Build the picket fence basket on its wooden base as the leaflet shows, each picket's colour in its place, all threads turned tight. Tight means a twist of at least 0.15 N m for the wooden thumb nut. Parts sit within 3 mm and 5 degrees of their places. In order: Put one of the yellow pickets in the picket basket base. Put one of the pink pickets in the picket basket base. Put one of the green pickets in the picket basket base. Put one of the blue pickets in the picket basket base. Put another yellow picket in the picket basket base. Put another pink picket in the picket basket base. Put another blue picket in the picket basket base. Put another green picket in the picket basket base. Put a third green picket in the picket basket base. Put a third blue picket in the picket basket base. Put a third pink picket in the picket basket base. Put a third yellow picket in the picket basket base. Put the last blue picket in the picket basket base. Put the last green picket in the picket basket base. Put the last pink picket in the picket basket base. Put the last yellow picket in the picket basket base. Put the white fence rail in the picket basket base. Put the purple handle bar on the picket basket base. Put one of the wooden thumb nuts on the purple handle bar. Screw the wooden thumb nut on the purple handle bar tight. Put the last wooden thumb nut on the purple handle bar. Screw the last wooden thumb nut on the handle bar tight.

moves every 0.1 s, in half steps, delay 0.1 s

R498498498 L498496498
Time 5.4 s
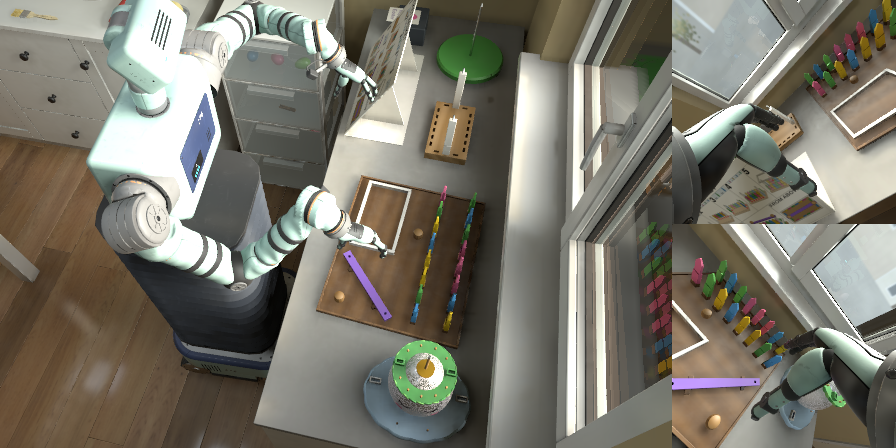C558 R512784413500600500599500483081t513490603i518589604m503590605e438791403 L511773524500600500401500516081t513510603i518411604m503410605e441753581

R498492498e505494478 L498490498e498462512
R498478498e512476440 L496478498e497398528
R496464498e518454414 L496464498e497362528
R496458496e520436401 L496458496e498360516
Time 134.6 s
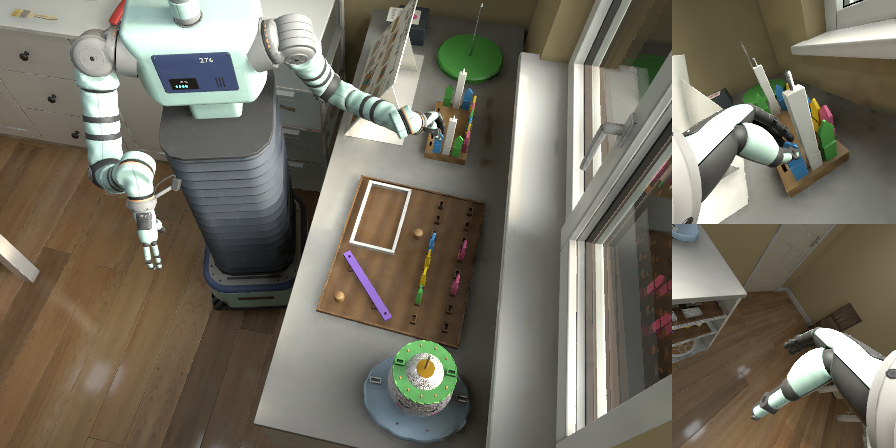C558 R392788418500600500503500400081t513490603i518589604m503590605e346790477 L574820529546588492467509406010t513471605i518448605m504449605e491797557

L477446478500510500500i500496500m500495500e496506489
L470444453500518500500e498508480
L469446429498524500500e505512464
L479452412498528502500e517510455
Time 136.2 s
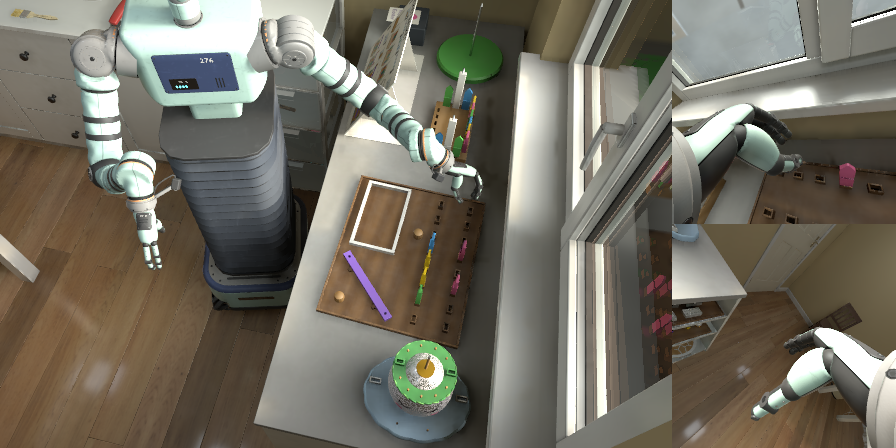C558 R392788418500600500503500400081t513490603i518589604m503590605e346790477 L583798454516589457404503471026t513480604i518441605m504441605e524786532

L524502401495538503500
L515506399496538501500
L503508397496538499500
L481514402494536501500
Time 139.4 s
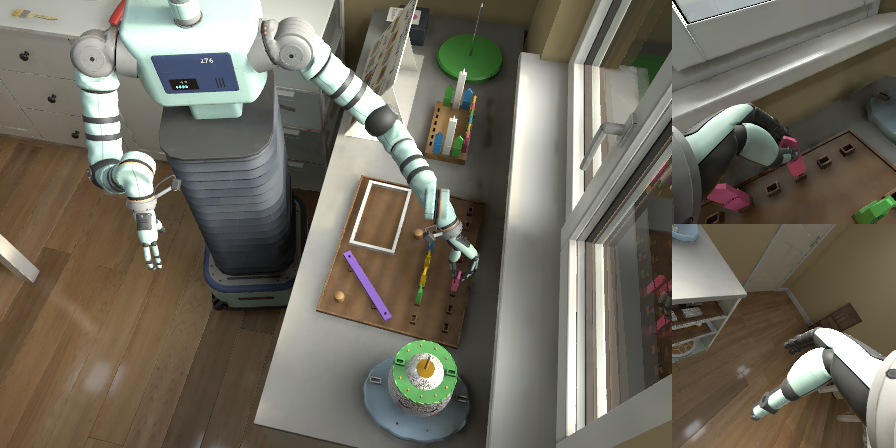C558 R392788418500600500503500400081t513490603i518589604m503590605e346790478 L575817411485587452404500530003t513469604i518454605m503454605e528778507

L485422507500520498500
L475422516499528494500
L464428524498536492500
L458440533500538492500
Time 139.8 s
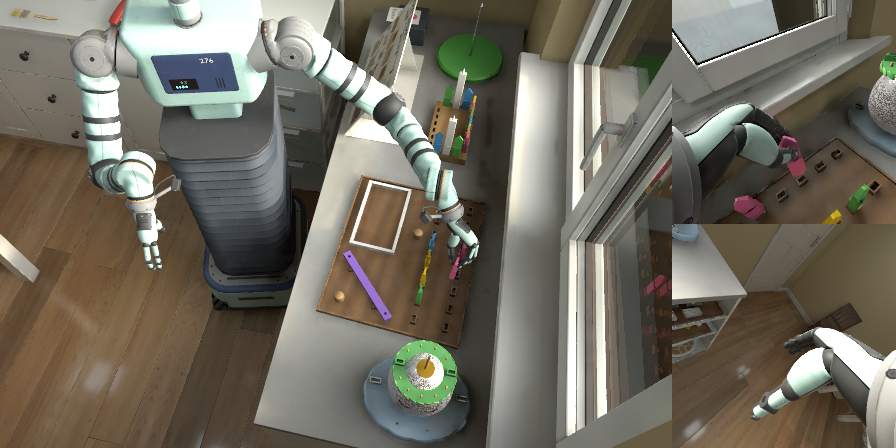C558 R392788418500600500503500400081t513490603i518589604m503590605e346790478 L571802414481587455411504545003t513469604i518454605m503454605e533774513

L453456541500536490500
L453472547500536490500
L455484550502538491500
L462490553502538489500
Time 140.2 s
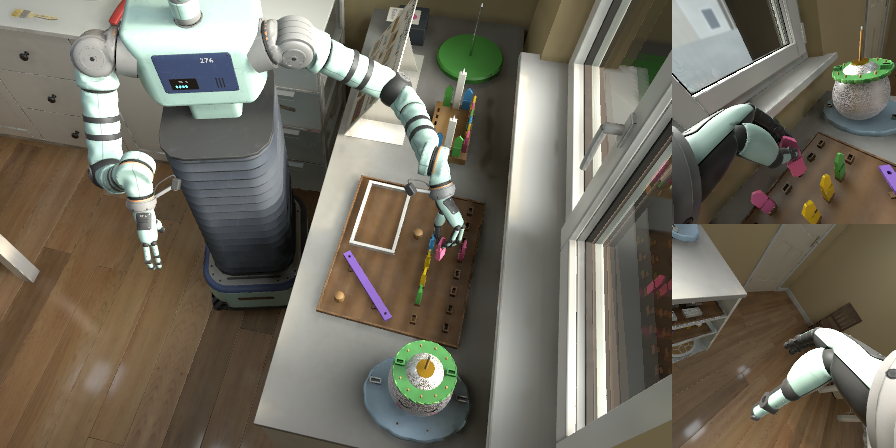C558 R392788418500600500503500400081t513490603i518589604m503590605e346790478 L561794423477589461427511568003t513469604i518454605m503454605e537769526

L467496554502536489500
L468500554504536489500
L472502553504536489500
L474504552504536489500
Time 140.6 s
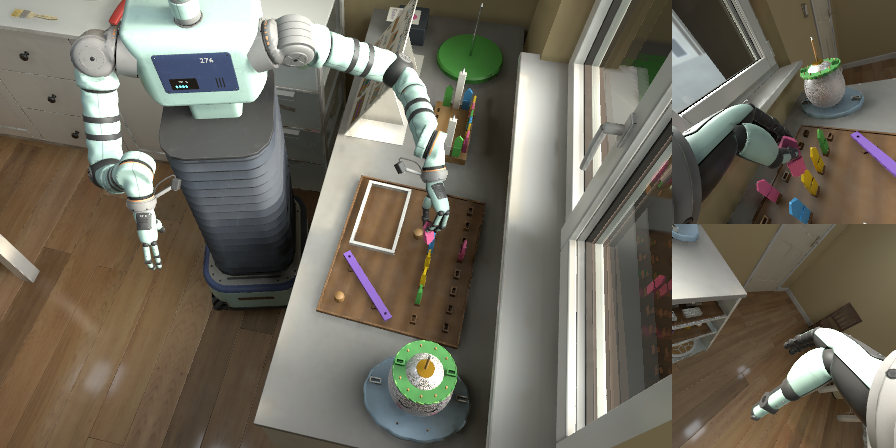C558 R392788418500600500503500400081t513490603i518589604m503590605e346790478 L554794435476592470450515585003t513469604i518454605m503454605e539765539

L477504554506536489500
L481504553506536489500
L483506553508536490500
L483508553508536490500
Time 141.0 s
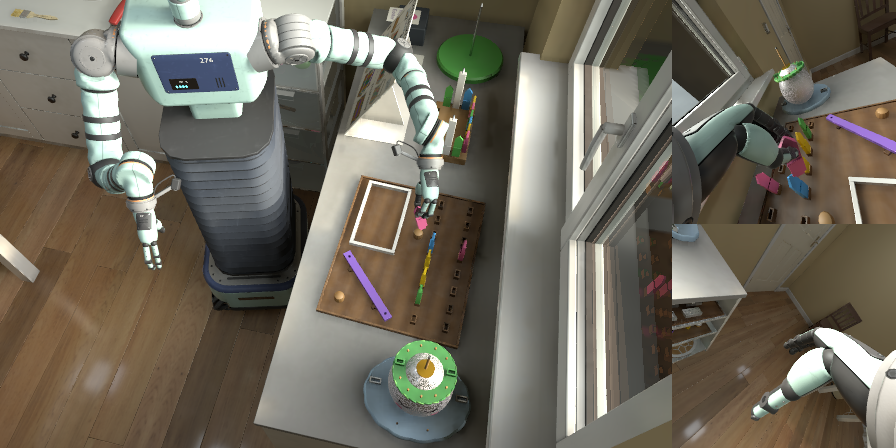C558 R392788418500600500503500400081t513490603i518589604m503590605e346790477 L549796447477595480476514596003t513469604i518454605m503454605e539761548

L485508554508536488500
L487508554510534490500
L489508555510534490500
L491508555510536492500e496492519
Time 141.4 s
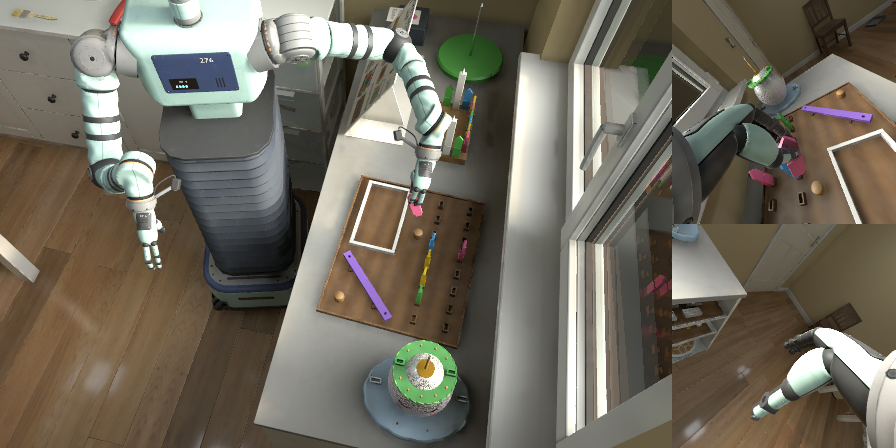C558 R392788418500600500503500400081t513490603i518589604m503590605e346790477 L546798458482598492503509600003t513469604i518454605m503454605e538758555

L491508555512536491500e497492515
L493510555512534491500e499486515
L494508557513534493500
L496508558513534493500
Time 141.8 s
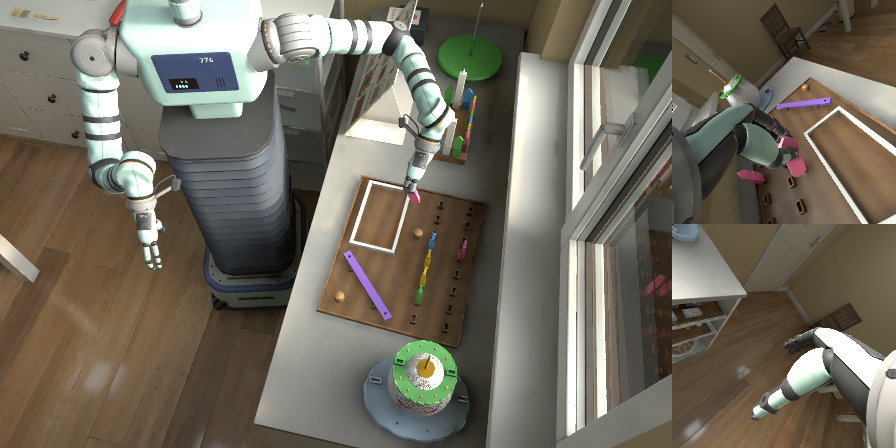C558 R392788418500600500503500400081t513490603i518589604m503590605e346790477 L545801471488599504530499596003t513469604i518454605m503454605e537755559

L498510558515534493500
L498510558515534495500
L500508559516534497500
L501508561516534499500
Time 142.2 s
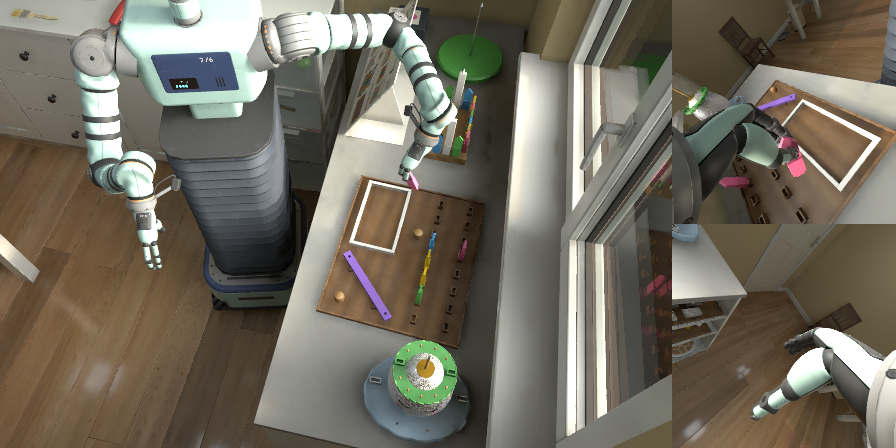C558 R392788418500600500503500400081t513490603i518589604m503590605e346790478 L545803482495599515550489586003t513469604i518454605m503454605e538751562

L503508561516536499500
L505508562516536501500
L505510564516534501500
L507510564517532503500
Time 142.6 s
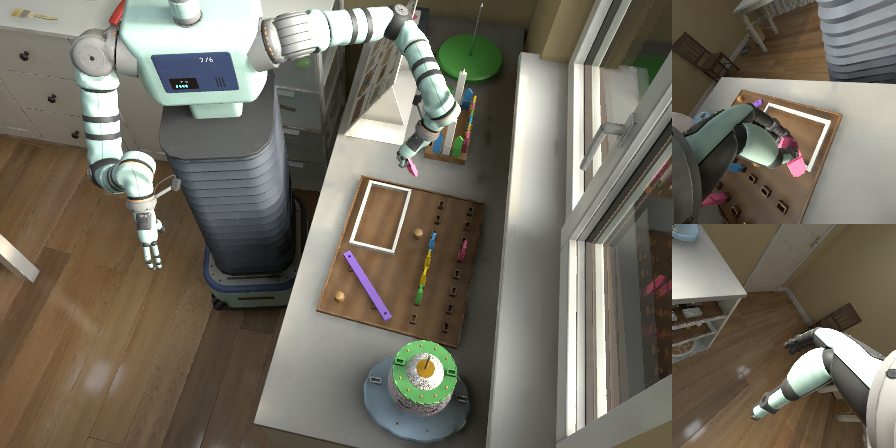C558 R392788418500600500503500400081t513490603i518589604m503590605e346790478 L546806496501596527571480567003t513469604i518454605m503454605e538746564

L510508565517534504500
L512508567515534505500
L515508568516534507500
L515508570516534509500
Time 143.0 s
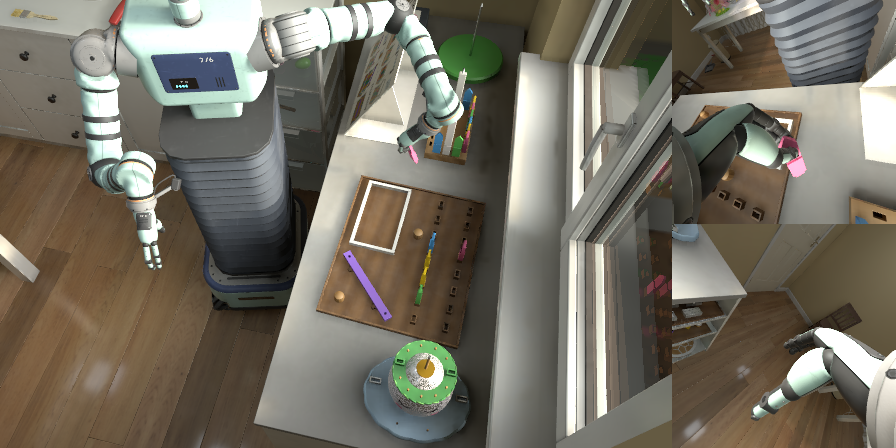C558 R392788418500600500503500400081t513490603i518589604m503590605e346790478 L549809512508592538588476541003t513469604i518454605m503454605e539742565

L517506570514534509500e499494504
L522506573512532510500
L524506575513534512500
L527506578513534512500
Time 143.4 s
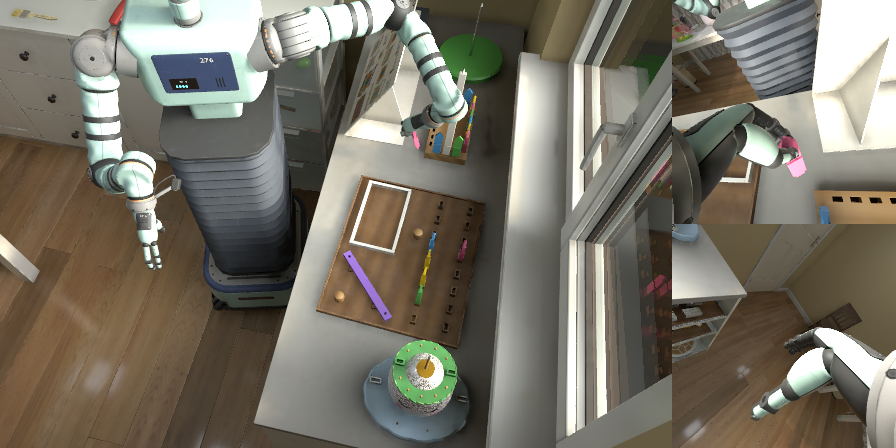C558 R392788418500600500503500400081t513490603i518589604m503590605e346790477 L553810526511589544596480518003t513469604i518454605m503454605e539740566

L528506574511530512500
L516502546506518507500
L503498516502506502500
L499496504502502500500
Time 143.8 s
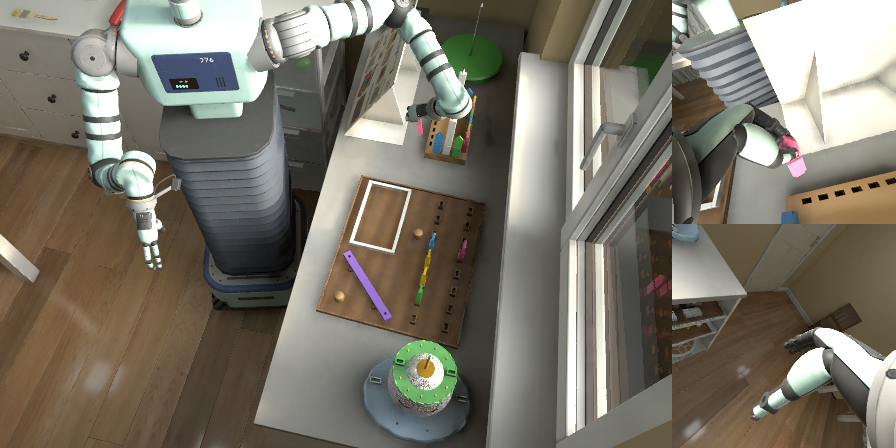C558 R392788418500600500503500400081t513490603i518589604m503590605e346790477 L558812540513587547599487496003t513469604i518454605m503454605e538739567

hold
L502498508502502500500
L517500539503514505500
L534504573504526511500
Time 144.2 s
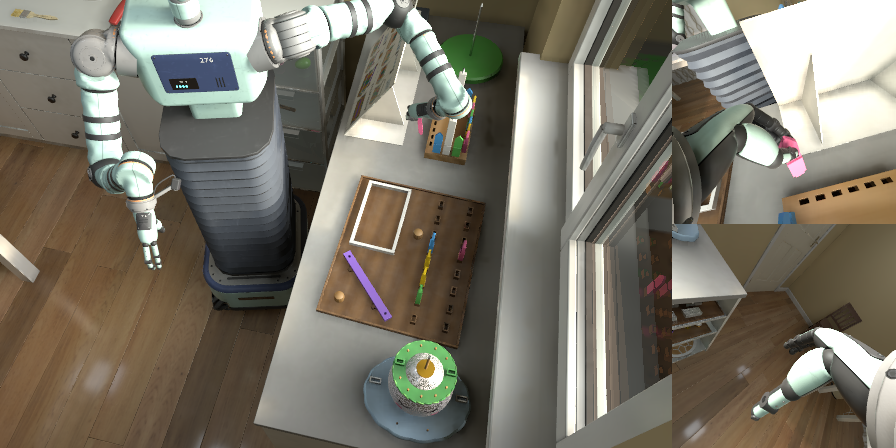C558 R391788418500600500503500400081t513490603i518589604m503590605e346790477 L559812542514587548599488493003t513469604i518454605m503454605e538739567

L545504587505530513500
L551502585504526511500t500491497e491524508
L551502575504514507500e491528504
L544502564503504503500
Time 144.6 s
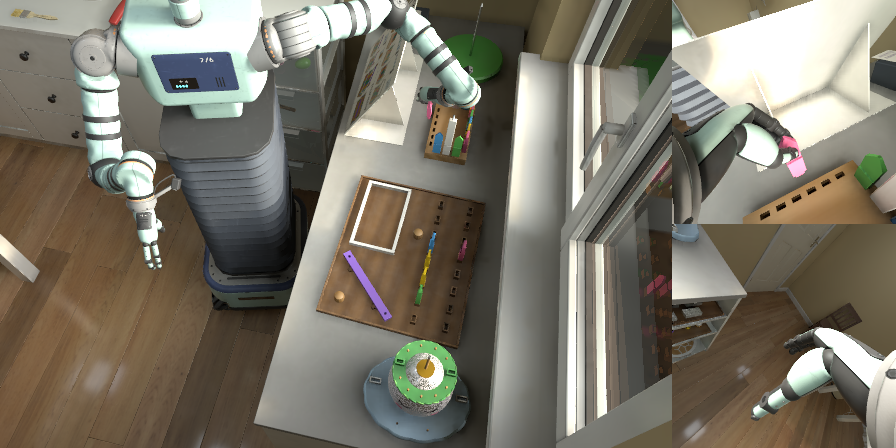C558 R392788418500600500503500400081t513490603i518589604m503590605e346790477 L570813560514587547597498475003t513469604i518454605m503454605e536742569

L539502551502500502500
L533504538
L524510526502502500500
L514514516
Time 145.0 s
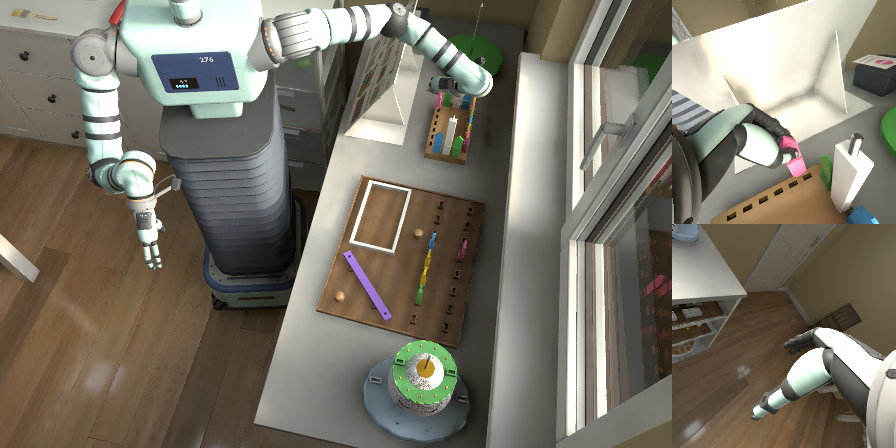C558 R392788418500600500503500400081t513490603i518589604m503590605e346790478 L578815570512587548597501475003t513469604i518454605m503454605e536747568

L506510507
hold
hold
hold
L498498502498500500500
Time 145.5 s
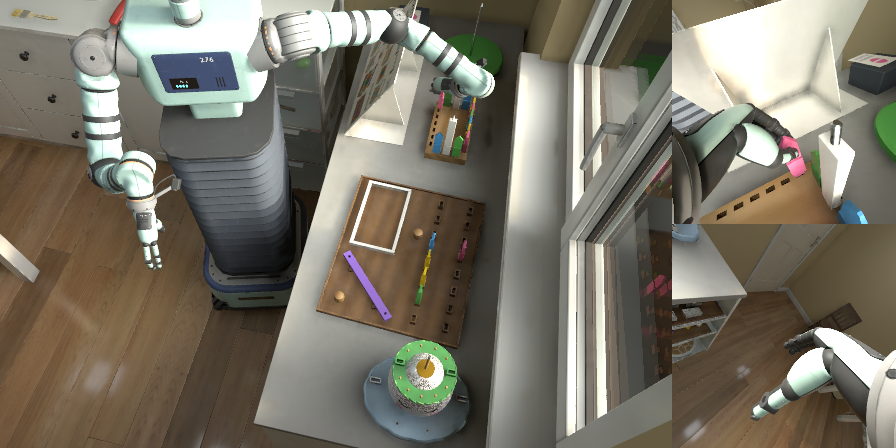C558 R392788418500600500503500400081t513490603i518589604m503590605e346790478 L580817571512587548597501474003t513469604i518454605m503454605e536750566

L499504504497502505500
L499506504497504507500
L498506502499502506500
L498508500
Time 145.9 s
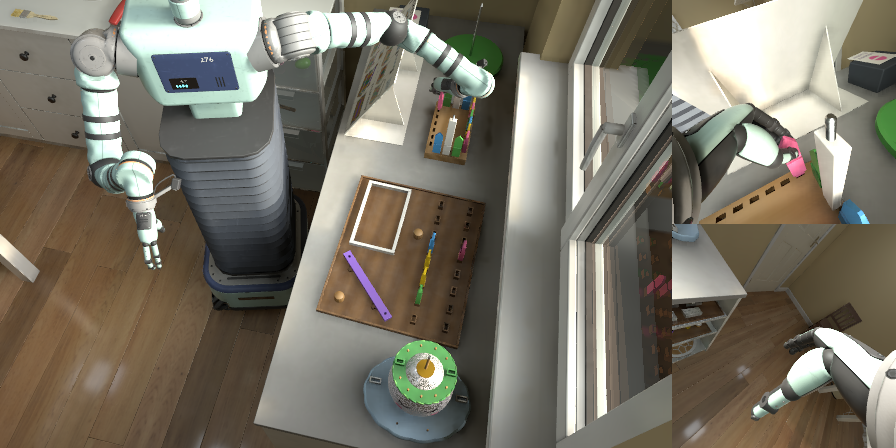C558 R392788418500600500503500400081t513490603i518589604m503590605e346790478 L580819572511588547596503473003t513469604i518454605m503454605e536752565

L498508500
L496508499
L496506501
L498506502
